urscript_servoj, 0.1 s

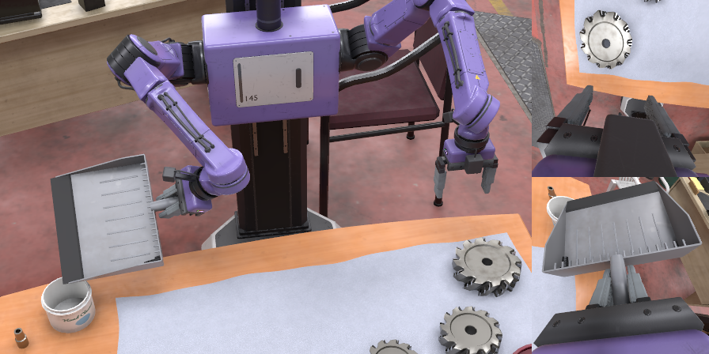R joints 130 18 39 83 59 143 55, 497 -282 924, -32 -67 -66, -86 -9 51, 26. L joints 152 24 5 85 -2 -81 26, 541 361 931, 0 0 -100, 0 -100 0, 94. Torso joints 599. Camera 1715 -152 2031, -76 6 -65, 11 99 -4
servoj([2.2618, 0.3124, 0.6839, 1.4478, 1.0230, 2.4974, 0.9541]) # right
rq_move(184) # right
servoj([2.6609, 0.4246, 0.0846, 1.4882, -0.0406, -1.4214, 0.4522]) # left
rq_move(0) # left
set_torso([0.599])

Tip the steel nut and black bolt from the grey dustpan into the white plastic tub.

servoj([2.2576, 0.3300, 0.6913, 1.3155, 1.0701, 2.5131, 0.8866]) # right
rq_move(210) # right
servoj([2.6617, 0.4254, 0.0841, 1.4891, -0.0411, -1.4208, 0.4517]) # left
